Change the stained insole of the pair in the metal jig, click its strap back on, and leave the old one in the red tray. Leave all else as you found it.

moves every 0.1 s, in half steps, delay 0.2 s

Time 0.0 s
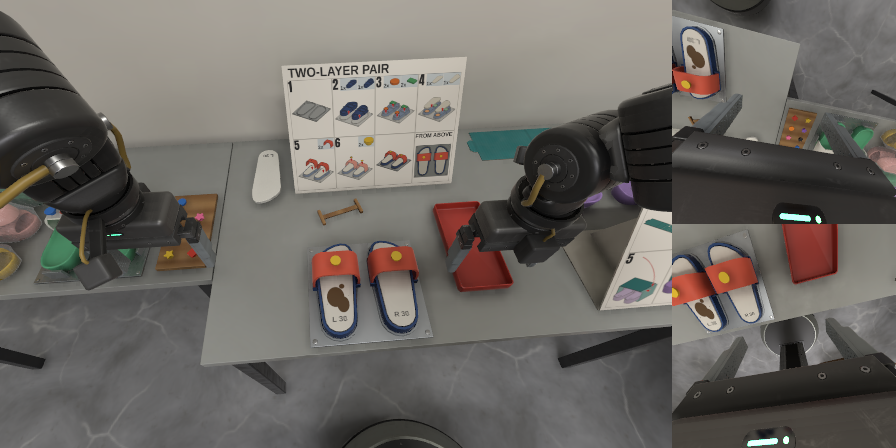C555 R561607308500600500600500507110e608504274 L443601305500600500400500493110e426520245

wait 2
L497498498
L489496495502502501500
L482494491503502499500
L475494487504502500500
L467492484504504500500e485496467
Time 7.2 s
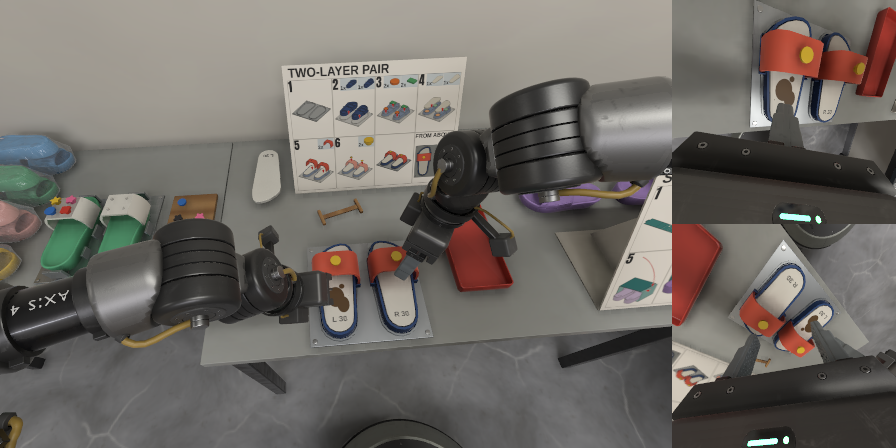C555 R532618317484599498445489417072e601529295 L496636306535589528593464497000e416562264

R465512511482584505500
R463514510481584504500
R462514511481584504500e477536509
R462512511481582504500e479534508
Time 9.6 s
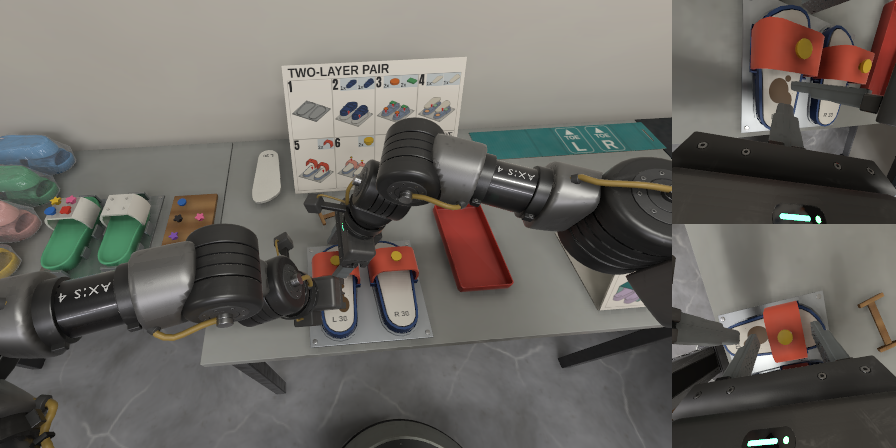C555 R501640326466594497492500600072e580569302 L502643307535589528593464497000e420566270

L501526498
R500502500 L500518500e502510504
L500512500e502502501
R502502501500498500460
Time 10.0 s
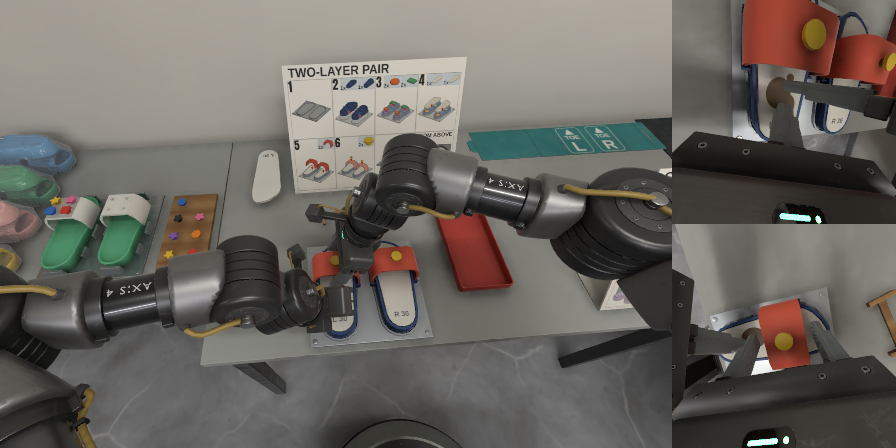C555 R501645325466594497492500600072e580573302 L505651307536589528593464497000e423572273

R501502503500498500460
R500498504500500500460
R500500500500500500460
R498500499500500500490
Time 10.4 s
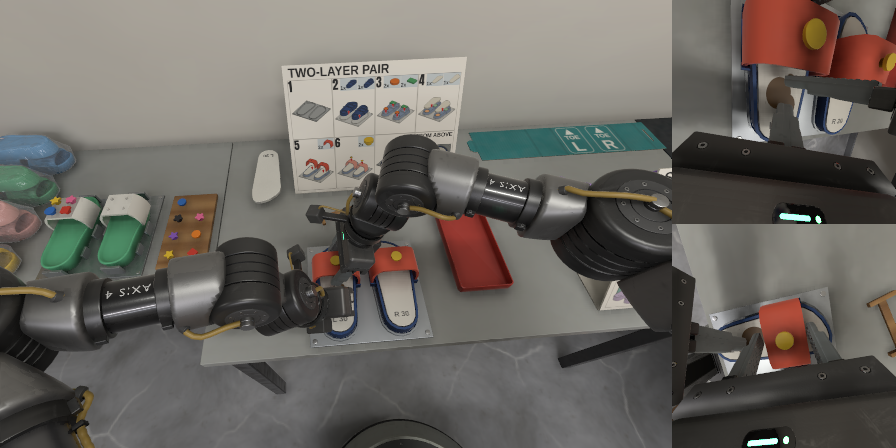C555 R501645325466594497491500600054e581573302 L505650307536589529593464497000e423571273

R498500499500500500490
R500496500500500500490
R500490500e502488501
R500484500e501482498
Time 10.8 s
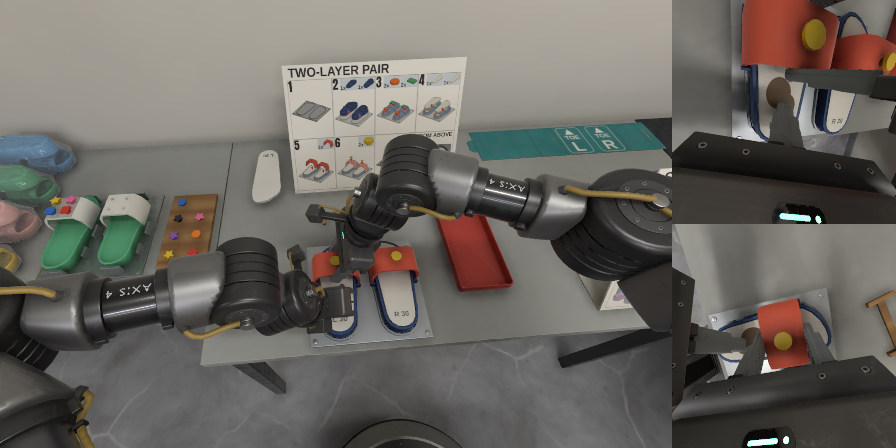C555 R501645325466594498491499600051e581573302 L505650307536589529593464496000e423571273

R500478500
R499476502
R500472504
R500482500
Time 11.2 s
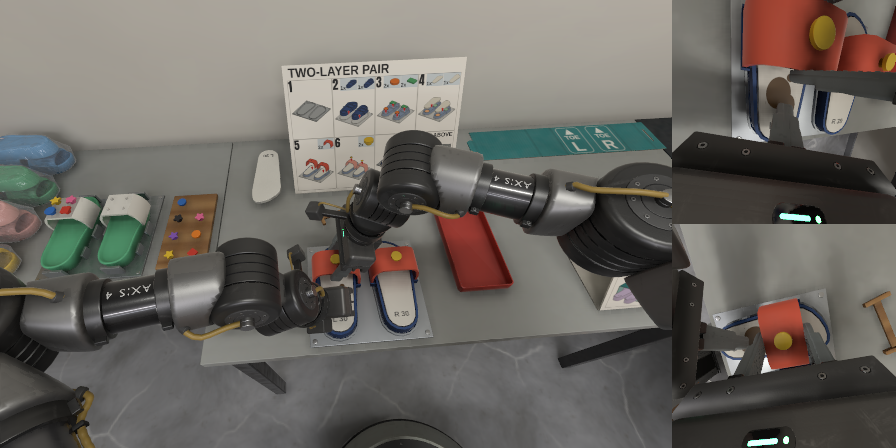C555 R502642325466594498491499600051e581570302 L505650307536589529593464496000e423572273

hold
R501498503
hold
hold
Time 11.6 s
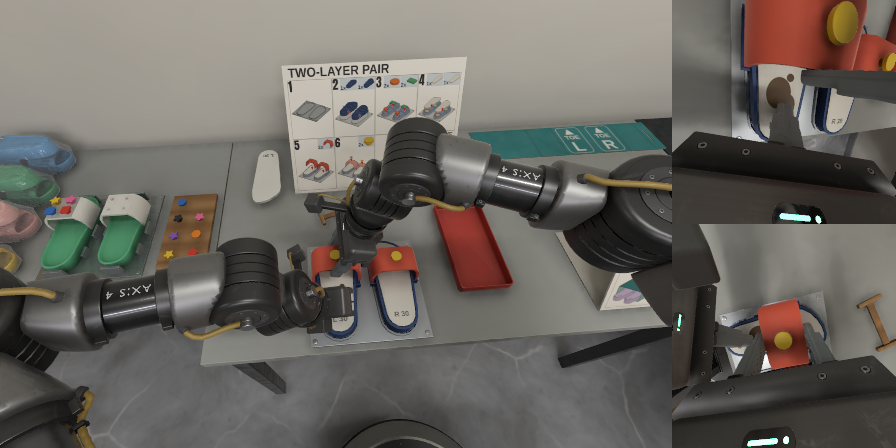C555 R501638325466594498491499600051e581567302 L505650307536589529593464496000e423572273

hold
R499502502
hold
hold
R501502503
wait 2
R512478503
R528456504
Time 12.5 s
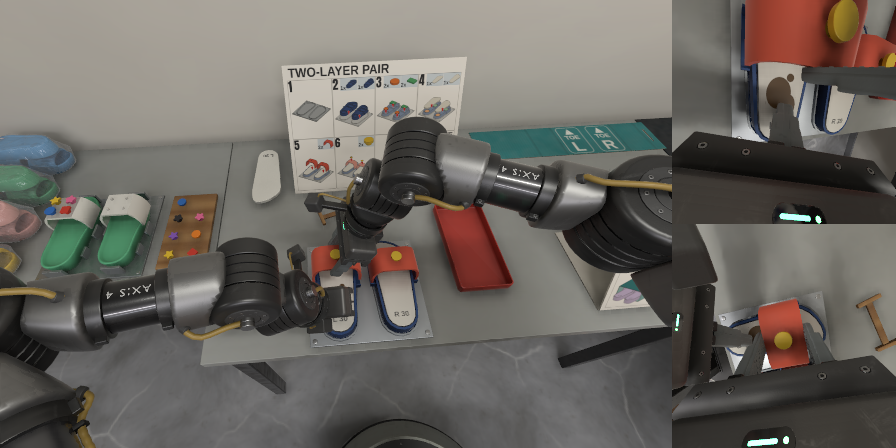C555 R502638325466594498491500600051e581567302 L505650307536589529593464496000e423572273

R550440503
R567438500e570454516
R578448486e589452516
R583466467e596468516 L500508500
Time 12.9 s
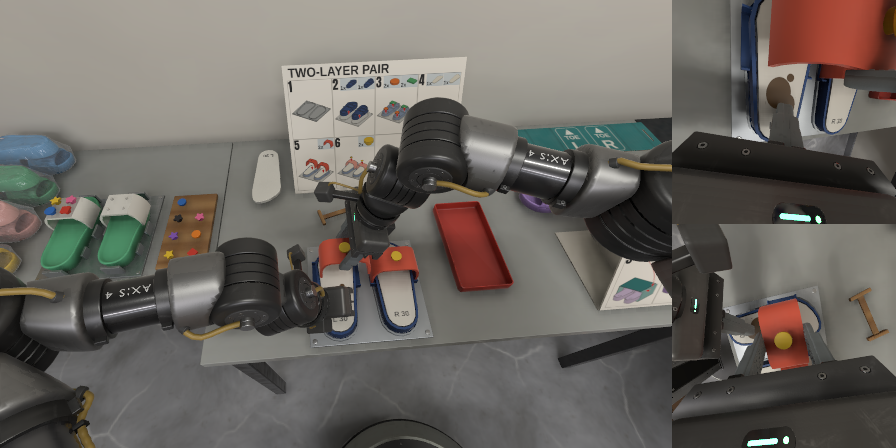C555 R507630326466594498492499600051e588562303 L505650307536589529593464496000e423572273

R582480453e600474511 L499490502498500503500
R581492443e594478505 L498470506493500507540
R583498437e591488503 L500470519485498516540
R582498434 L495488530478496527540
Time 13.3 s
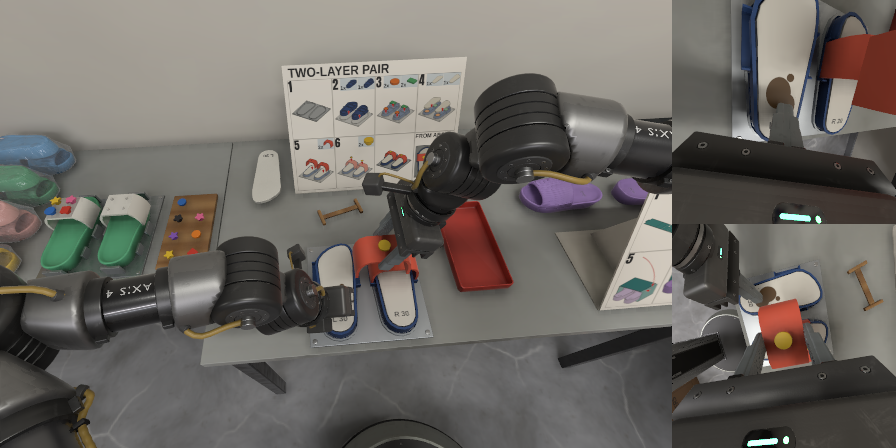C555 R524621320465594498492499600051e608555307 L505650307535589528593465497000e423571273

R583500437 L495500537472494532540
R581502440 L495504537472494532540
R579502439 L494508532476496530540
R576500437 L494512525479496525540e582476538
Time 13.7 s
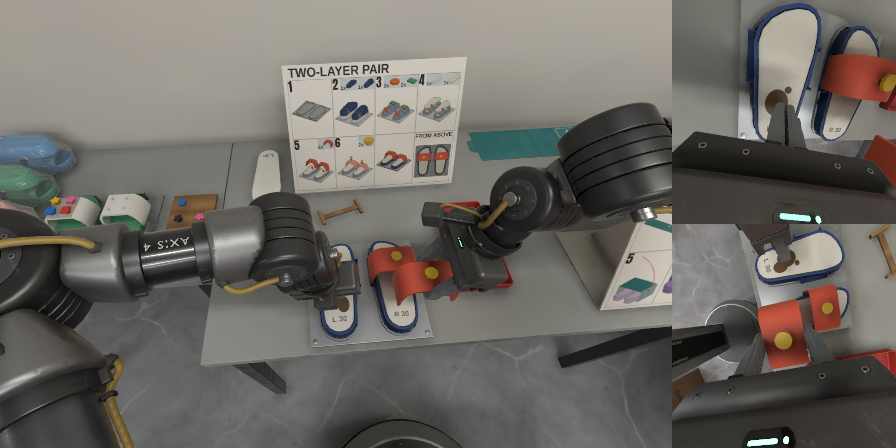C555 R542621306465594498492499600051e627553307 L504646313519597515598481503009e436561283

R569500444 L498518515488498516537e560480524
R559500452 L498524506e530496512
R540502466 L499522502
R523500479 L497516501
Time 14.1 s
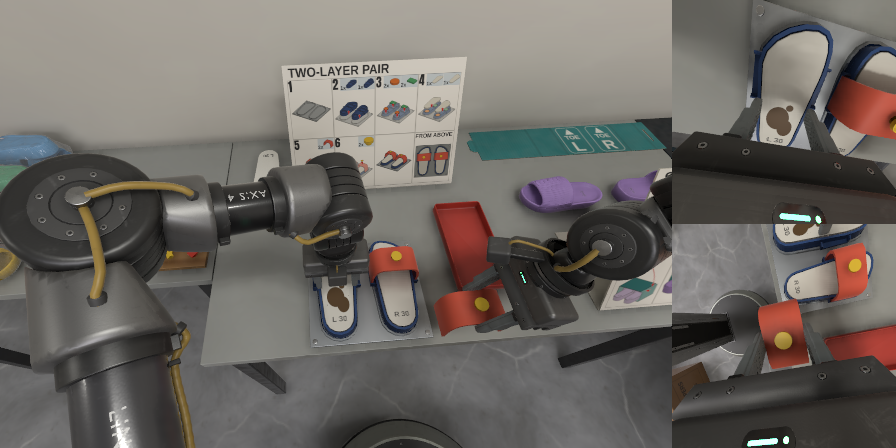C555 R558621293465594498492499600051e643553304 L503649318501600500600499507067e453556291

R511500490 L498508499
R505500496
hold
hold
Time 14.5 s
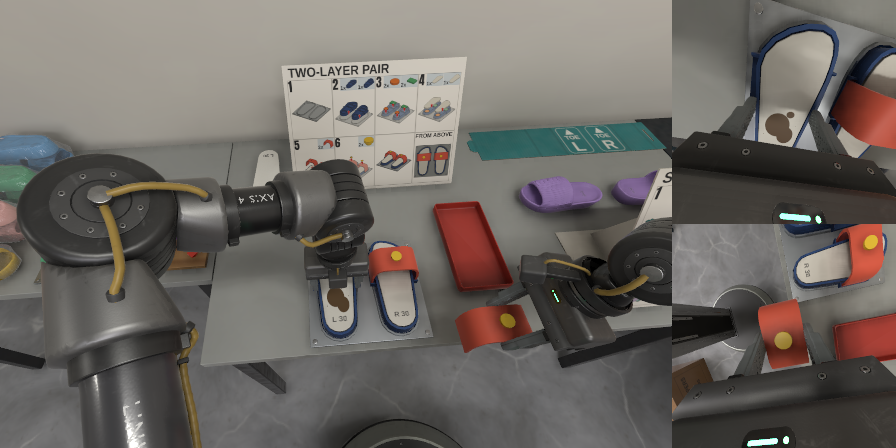C555 R564621288466594497491500600051e648553302 L503652319500600500600500507075e454557291

hold
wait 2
R498498499
hold
hold
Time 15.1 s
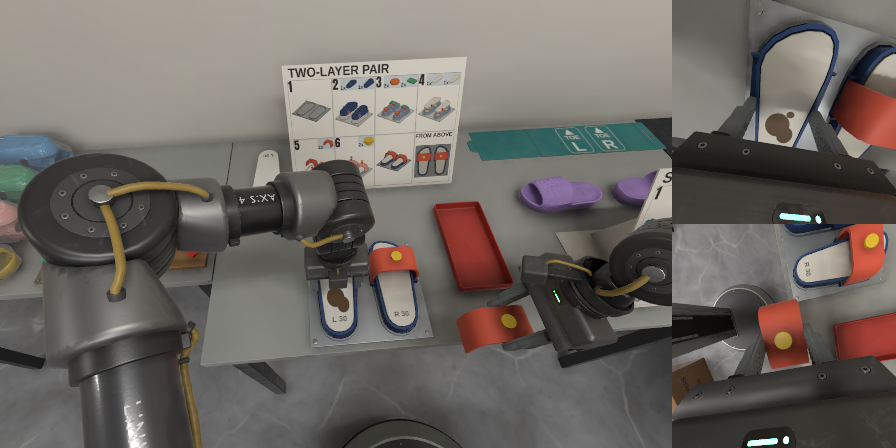C555 R565621288466594497492500600051e648553302 L503652319500600500600500507075e454557292

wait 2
L500500500500500500460
L500500500500500500460
L500500500500500500460
L500500500500500500490
R501500498 L500498500500500500490
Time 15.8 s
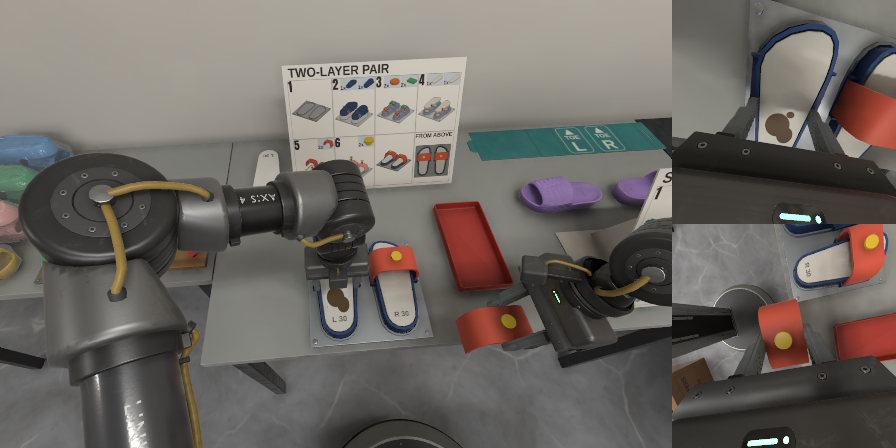C555 R564620288466594497491500600051e648553302 L503652319500600500600500507068e454557292

L500498500500500500490
R500500500
L501500498
hold
hold
L500500500
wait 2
L500496500
L500490500
L500482500
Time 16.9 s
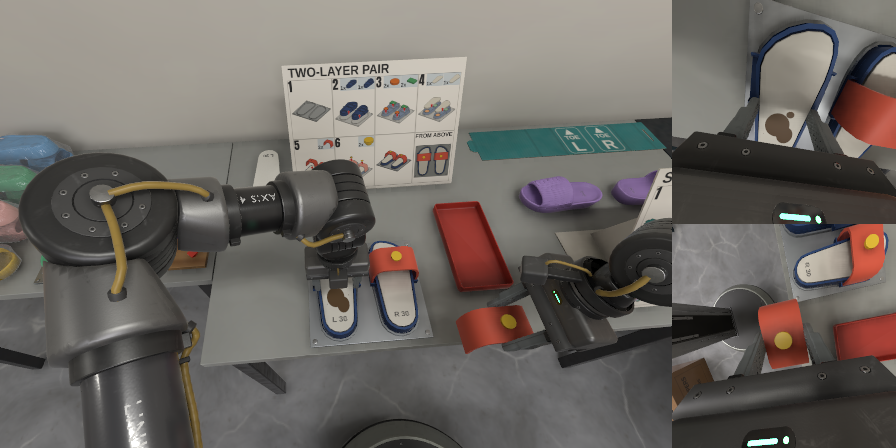C555 R565620288466594497491500600051e648553302 L503652318500600500600500507067e454557292

L500474500
L503458499500498500500
L508440498500496500500
L527428498500490500500e518450490
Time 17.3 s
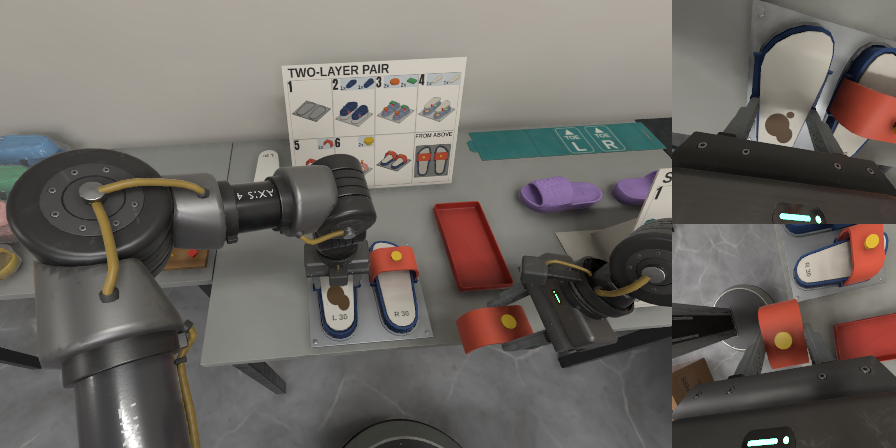C555 R565621288466594497491500600051e648553302 L503649319500600500600500507067e454555291

L549424498500482500500e544430490
L574442495497474501500e565444501
L591464494497468501500e575474512
L590486496500468500500
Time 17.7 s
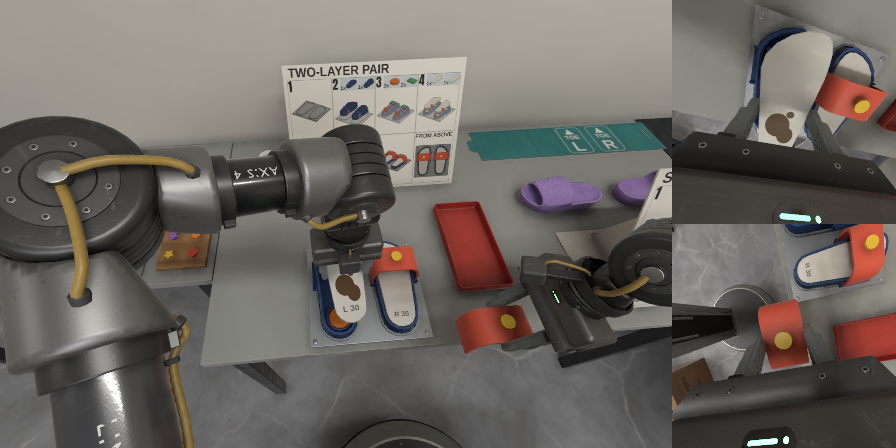C555 R564620288466594497491500600051e648553302 L509634318500600501599500515067e459544289

L579496496500472500500
L555500495500480500500
L535500496501488498500
L515500498501494498500
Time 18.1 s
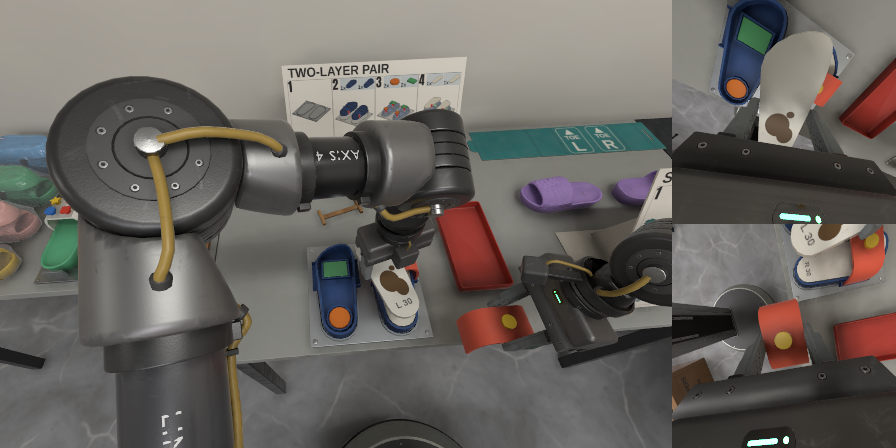C555 R565621288466594497491500600051e648553302 L527630317500600500593501537067e474541292

hold
hold
hold
B501500499
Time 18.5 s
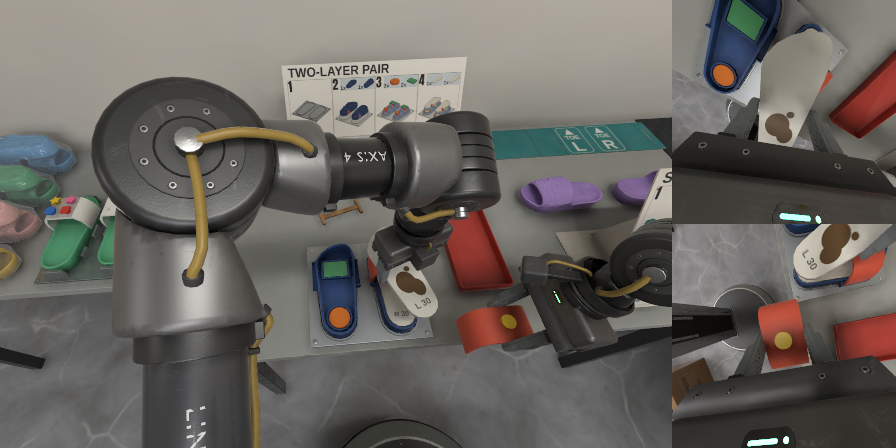C555 R565620288466594497491500600051e648553302 L532630316500600500590500543067e478542293

B505500491
B513500476
L503500502 B522499459
R504502505 L506502506 B530499446
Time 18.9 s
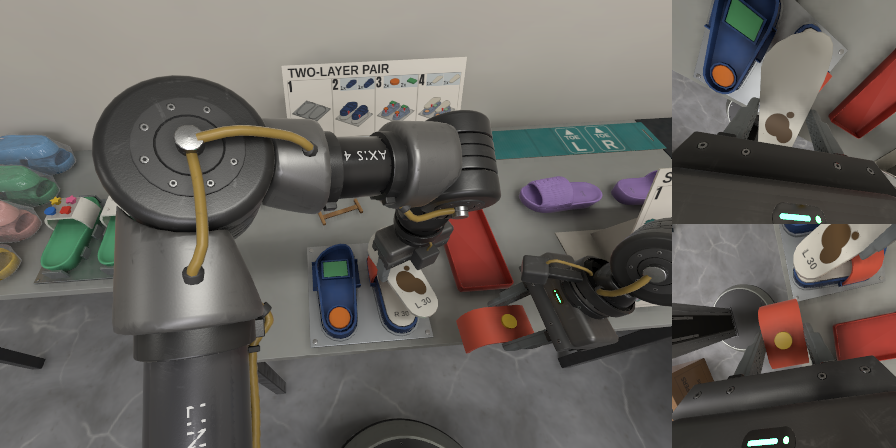C555 R565620289466594498492500600051e649553302 L533630317500600500591500542067e478542294

R507502504 B535498438
B537498433
B536498435
B532498443
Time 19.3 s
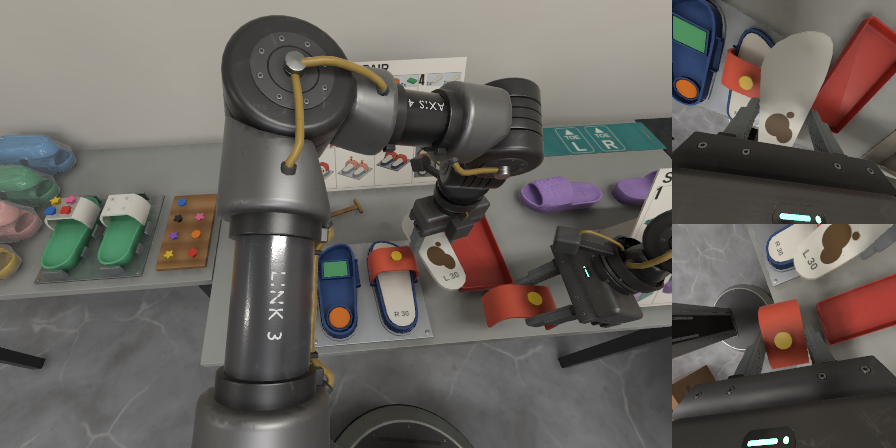C555 R580621299466594503508500600051e665553299 L552630332500600500596500527067e495542317

B527499452
B519499467
B509500483
R495498497
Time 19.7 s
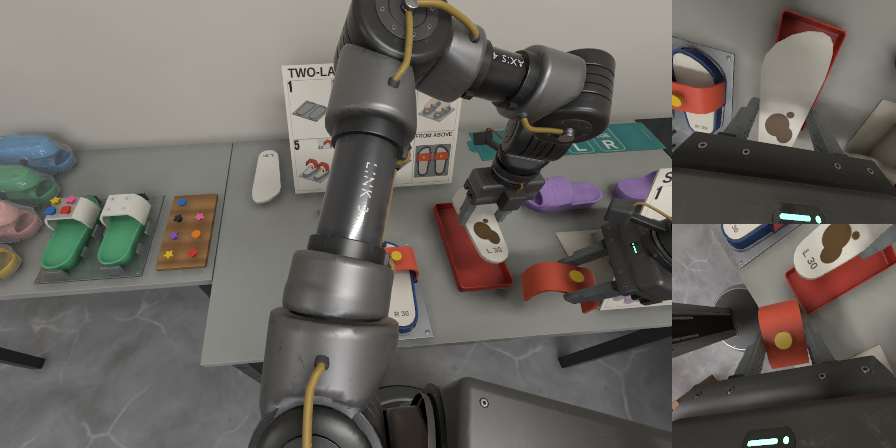C555 R599621307467594509525500597051e682553292 L577630345500600500600500510067e518542340

L495496495
R496498499
L500502502
hold
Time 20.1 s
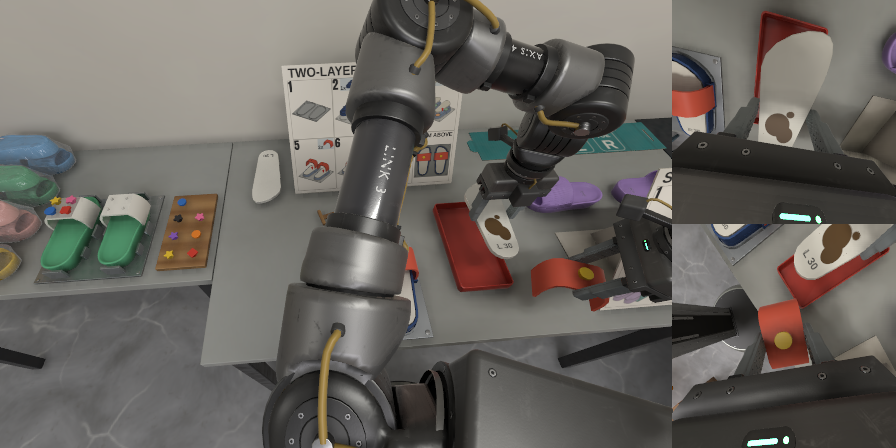C555 R601620307467594510528500596051e684553291 L581629346500600500600500507067e522542343

hold
hold
hold
hold
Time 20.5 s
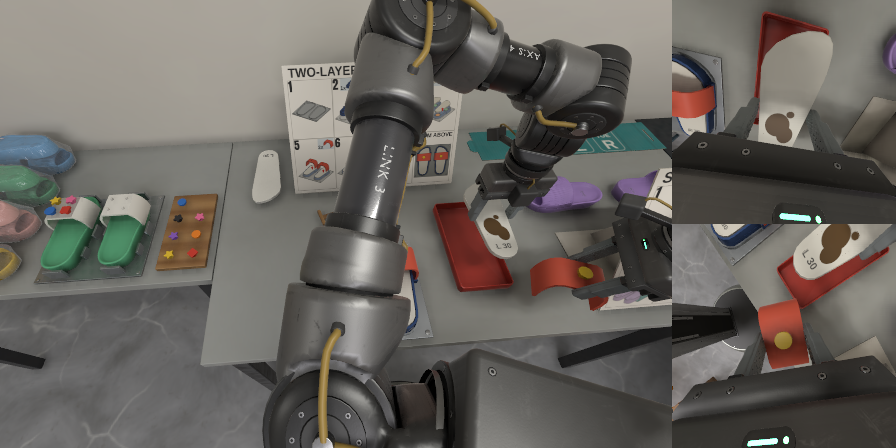C555 R601621308467594510528500596051e684553291 L581630346500600500600500507067e522542343

L499528504500498500500
L499556506
L499570504500498500500
L500570502
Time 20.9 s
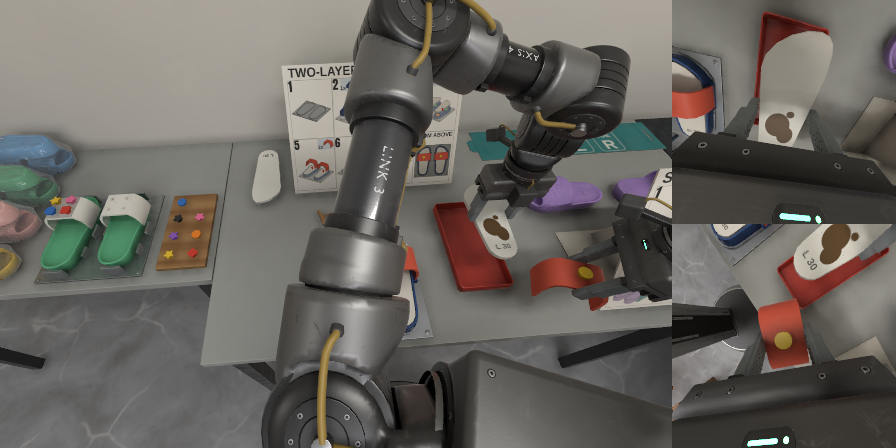C555 R601620308467594510528500596051e684553291 L581632346500600500600500508067e522544344

L498554500
L498534498500500500500
L500516498
hold
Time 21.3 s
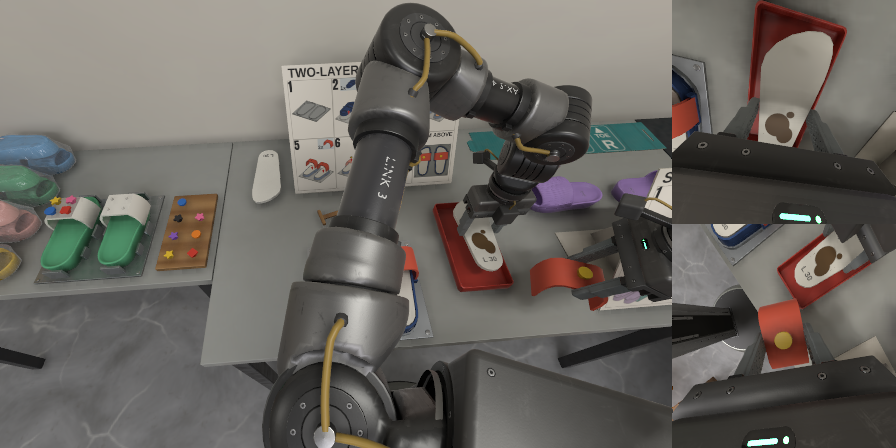C555 R601621308467594510528500596051e684553291 L581646347500600500600500508067e524553347

L500500500
hold
L498502500
L500520500
L500540500
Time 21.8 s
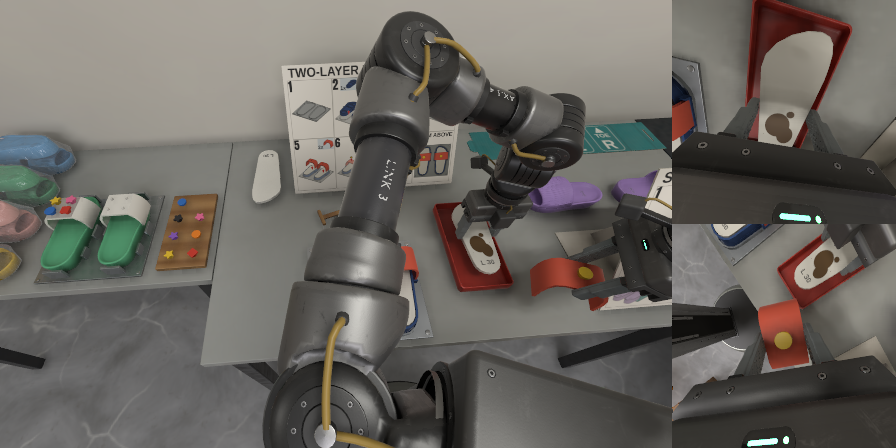C555 R601620308467594510528500596051e684553291 L581648347500600500600500509067e524555347

L500540500
L500530500
L500520500
L500514498500500500510
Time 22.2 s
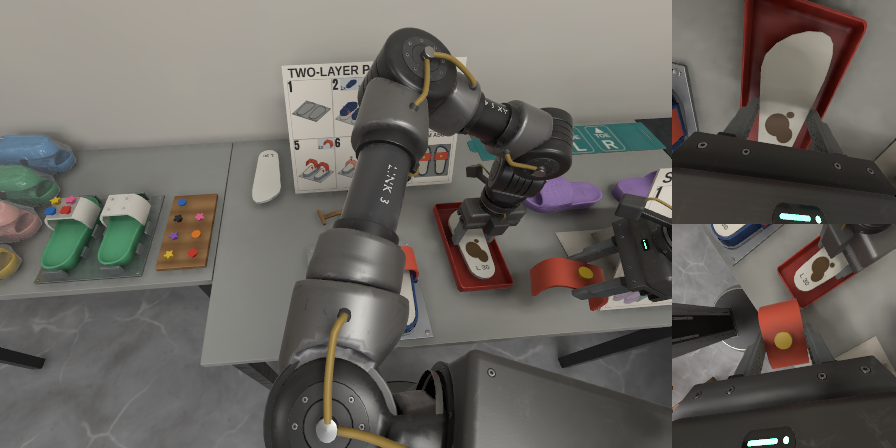C555 R601621308467594510528500596051e684553291 L581655347500600500600500508067e525560348

L500508498500500500507
hold
hold
L498494500
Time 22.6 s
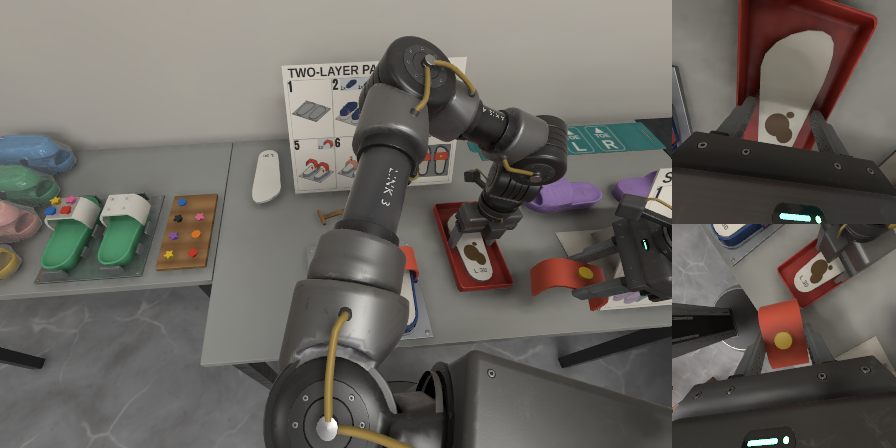C555 R601620308467594510528500596051e684553291 L581658347500600500600500509077e526562349

L500470500e495472495
L498440502e492452490
L492414500500494500500e480438488
L481402502500484500500
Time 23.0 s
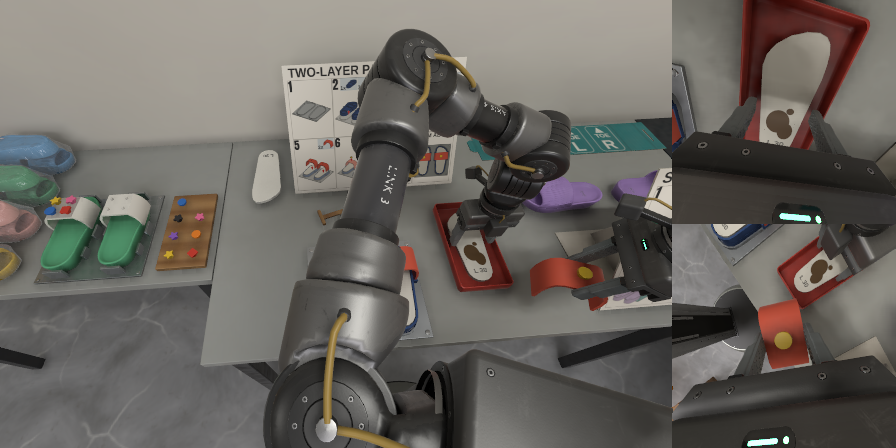C555 R601621308467594510528500596051e684553291 L581654347500600500600500508074e525560348

L454412507500466500500
L427434510500448500508e422442491
L404460513498432500500e408458492
L395484514498424502500e400486498
